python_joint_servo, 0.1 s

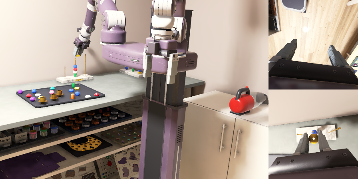R joints 111 59 -3 90 73 13 87, -98 -746 190, 3 -53 -85, -100 -5 0, 30. L joints 34 11 14 119 0 37 -34, 324 364 309, 0 0 -100, 0 100 0, 94. Torso joints 870. Base. Camera 1077 1025 534, -67 -69 -26, -72 69 5
right.servo_j([1.930, 1.033, -0.059, 1.577, 1.281, 0.224, 1.513])
right.gripper.move(0.030)
left.servo_j([0.589, 0.192, 0.242, 2.069, 0.001, 0.640, -0.590])
left.gripper.move(0.094)
torso.move(0.870)
base.move(0.000, 0.000, 0.000)

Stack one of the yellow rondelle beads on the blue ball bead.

right.servo_j([1.922, 1.076, -0.100, 1.548, 1.169, 0.229, 1.635])
right.gripper.move(0.022)
left.servo_j([0.588, 0.191, 0.242, 2.069, 0.000, 0.640, -0.588])
